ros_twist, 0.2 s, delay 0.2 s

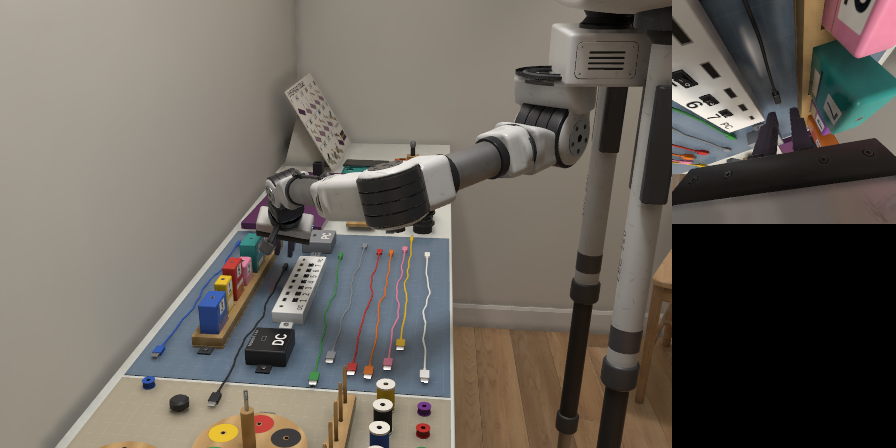R 754 -144 811, 18 -56 -81, 98 7 17, 17. Base. Camera 422 1215 1381, 15 -93 -34, -99 -15 -2

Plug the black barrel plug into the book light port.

twist: {linear: {x: 0.000, y: -0.002, z: -0.046}, angular: {x: 0.00, y: 0.00, z: 0.00}}
gripper: {position: 0.018}
cmd_vel: {linear: {x: 0.000, y: 0.000}, angular: {z: 0.00}}
